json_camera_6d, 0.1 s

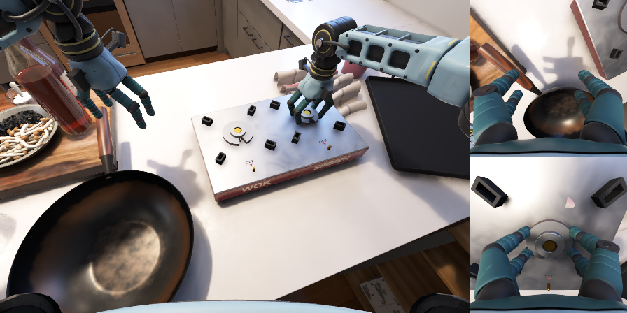R 210 -127 637, 0 57 82, 94 -28 19, 53, tips 19 -33 130, 19 37 130, -19 37 131, -19 -33 131. L -237 -95 457, 2 55 83, 96 22 -17, 88, tips 19 52 131, 19 -52 131, -19 -52 131, -19 52 131. Base. Head 0 55. Camera 521, 0 -57 -82
{"right": {"position": [0.210, -0.127, 0.637], "rotation": [-0.333, -0.776, 0.535, 0.943, -0.276, 0.187], "gripper": 0.053, "thumb": [0.019, -0.033, 0.130], "index": [0.019, 0.037, 0.130], "middle": [-0.019, 0.037, 0.131], "ring": [-0.019, -0.033, 0.131]}, "left": {"position": [-0.237, -0.095, 0.457], "rotation": [0.281, -0.804, 0.523, 0.959, 0.224, -0.171], "gripper": 0.088, "thumb": [0.019, 0.052, 0.131], "index": [0.019, -0.052, 0.131], "middle": [-0.019, -0.052, 0.131], "ring": [-0.019, 0.052, 0.131]}, "base": [0.000, 0.000, 0.000], "head": [0.001, 0.960]}

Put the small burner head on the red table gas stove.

{"right": {"position": [0.210, -0.127, 0.638], "rotation": [-0.334, -0.777, 0.534, 0.943, -0.276, 0.187], "gripper": 0.040, "thumb": [0.019, -0.031, 0.130], "index": [0.019, 0.032, 0.130], "middle": [-0.018, 0.032, 0.130], "ring": [-0.018, -0.029, 0.130]}, "left": {"position": [-0.237, -0.095, 0.457], "rotation": [0.281, -0.804, 0.523, 0.959, 0.224, -0.171], "gripper": 0.088, "thumb": [0.019, 0.052, 0.131], "index": [0.019, -0.052, 0.131], "middle": [-0.019, -0.052, 0.131], "ring": [-0.019, 0.052, 0.131]}, "base": [0.000, 0.000, 0.000], "head": [0.002, 0.960]}
